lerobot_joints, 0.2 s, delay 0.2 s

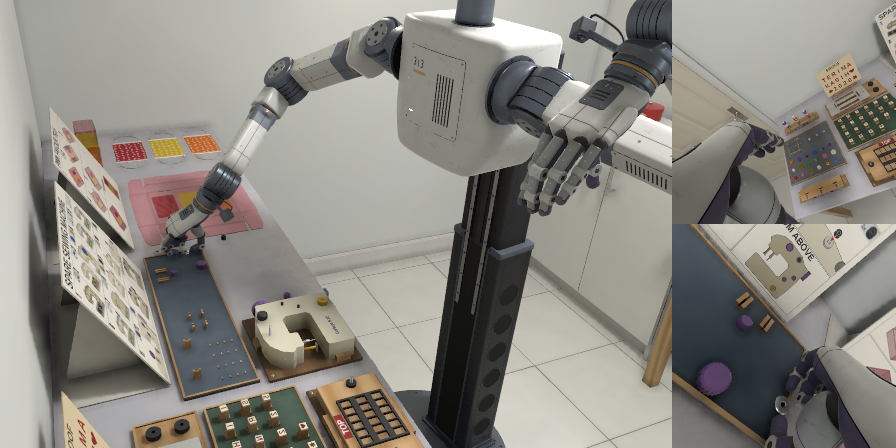R joints 34 61 -74 85 17 -38 66, 509 -442 4, -3 -18 -98, 99 -12 -1, 16, tips 17 25 107, 17 69 107, 6 44 74, -10 40 66, -22 39 60. L joints -49 74 100 122 96 -102 17, 320 473 535, 0 0 -100, -100 0 0, 96, tips 15 12 123, 21 -106 124, 4 -106 125, -13 -107 122, -28 -104 102. Torso joints 836. Base. Camera 939 921 859, -48 -74 -48, -85 53 4
{"right_j1.pos": 34.3, "right_j2.pos": 61.5, "right_j3.pos": -74.4, "right_j4.pos": 85.3, "right_j5.pos": 16.6, "right_j6.pos": -38.3, "right_j7.pos": 66.3, "right_grip.pos": 17, "right_thumb_x.pos": 16.9, "right_thumb_y.pos": 24.8, "right_thumb_z.pos": 106.6, "right_index_x.pos": 17.0, "right_index_y.pos": 68.9, "right_index_z.pos": 107.4, "right_middle_x.pos": 6.3, "right_middle_y.pos": 43.5, "right_middle_z.pos": 74.4, "right_ring_x.pos": -9.7, "right_ring_y.pos": 40.1, "right_ring_z.pos": 66.1, "right_little_x.pos": -21.5, "right_little_y.pos": 39.2, "right_little_z.pos": 59.8, "left_j1.pos": -49.3, "left_j2.pos": 74.4, "left_j3.pos": 99.9, "left_j4.pos": 121.6, "left_j5.pos": 96.2, "left_j6.pos": -102.0, "left_j7.pos": 16.6, "left_grip.pos": 100, "left_thumb_x.pos": 15.0, "left_thumb_y.pos": 12.0, "left_thumb_z.pos": 123.1, "left_index_x.pos": 21.1, "left_index_y.pos": -105.7, "left_index_z.pos": 124.2, "left_middle_x.pos": 4.0, "left_middle_y.pos": -106.2, "left_middle_z.pos": 125.3, "left_ring_x.pos": -12.6, "left_ring_y.pos": -106.9, "left_ring_z.pos": 121.5, "left_little_x.pos": -28.2, "left_little_y.pos": -104.4, "left_little_z.pos": 102.2, "t1.pos": 835.7, "forward.pos": 0.0, "left.pos": 0.0, "turn_left.pos": 0.0}

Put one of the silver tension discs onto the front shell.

{"right_j1.pos": 34.3, "right_j2.pos": 61.4, "right_j3.pos": -74.4, "right_j4.pos": 85.2, "right_j5.pos": 16.5, "right_j6.pos": -38.2, "right_j7.pos": 66.3, "right_grip.pos": 9, "right_thumb_x.pos": 18.0, "right_thumb_y.pos": 29.8, "right_thumb_z.pos": 106.6, "right_index_x.pos": 18.1, "right_index_y.pos": 62.9, "right_index_z.pos": 107.5, "right_middle_x.pos": 6.3, "right_middle_y.pos": 43.5, "right_middle_z.pos": 73.6, "right_ring_x.pos": -10.5, "right_ring_y.pos": 39.8, "right_ring_z.pos": 65.7, "right_little_x.pos": -21.3, "right_little_y.pos": 39.2, "right_little_z.pos": 60.0, "left_j1.pos": -49.3, "left_j2.pos": 74.5, "left_j3.pos": 99.8, "left_j4.pos": 121.6, "left_j5.pos": 96.2, "left_j6.pos": -101.9, "left_j7.pos": 16.6, "left_grip.pos": 100, "left_thumb_x.pos": 15.0, "left_thumb_y.pos": 12.0, "left_thumb_z.pos": 123.1, "left_index_x.pos": 21.1, "left_index_y.pos": -105.7, "left_index_z.pos": 124.2, "left_middle_x.pos": 4.0, "left_middle_y.pos": -106.2, "left_middle_z.pos": 125.3, "left_ring_x.pos": -12.6, "left_ring_y.pos": -106.9, "left_ring_z.pos": 121.5, "left_little_x.pos": -28.2, "left_little_y.pos": -104.4, "left_little_z.pos": 102.2, "t1.pos": 835.7, "forward.pos": 0.0, "left.pos": 0.1, "turn_left.pos": 0.0}
